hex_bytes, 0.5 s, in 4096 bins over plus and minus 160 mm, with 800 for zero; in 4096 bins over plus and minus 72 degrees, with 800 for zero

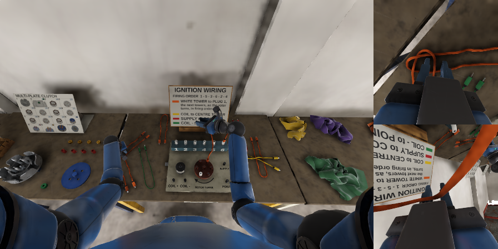R 74 616 500, -64 49 59, -68 0 -74, 23. L -444 895 452, -13 97 20, 84 0 55, 30. Base. Head 0 52. Camera 912, 0 79 62, 100 0 0

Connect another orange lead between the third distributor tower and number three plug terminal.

800800800800800800C138047FE817800800800AE2800800800800800
